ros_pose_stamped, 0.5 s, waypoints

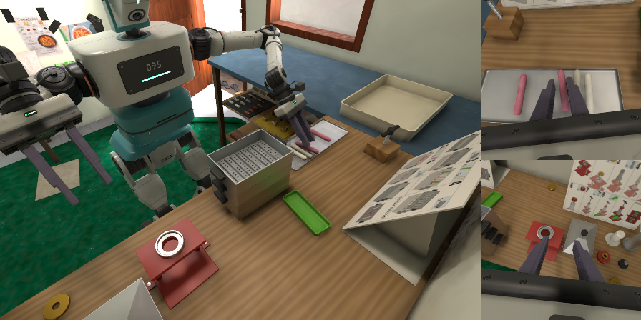R 450 -315 271, 66 7 -74, 10 -99 0, 52. L 520 346 42, 63 6 -77, 9 -100 0, 25. Base. Camera 858 -308 600, -54 49 -68, 69 72 -3
right_pose: {position: {x: 0.4495, y: -0.3153, z: 0.2712}, orientation: {x: -0.933, y: -0.048, z: -0.357, w: 0.020}}
right_gripper: {position: 0.0517}
left_pose: {position: {x: 0.5197, y: 0.3457, z: 0.0417}, orientation: {x: -0.941, y: -0.044, z: -0.335, w: 0.017}}
left_gripper: {position: 0.0247}
base: {forward: 0.0000, left: 0.0000, turn_left: 0.000}

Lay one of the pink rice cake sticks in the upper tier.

right_pose: {position: {x: 0.4492, y: -0.3148, z: 0.2717}, orientation: {x: -0.933, y: -0.048, z: -0.357, w: 0.020}}
left_pose: {position: {x: 0.5200, y: 0.3456, z: 0.0222}, orientation: {x: -0.941, y: -0.044, z: -0.335, w: 0.015}}
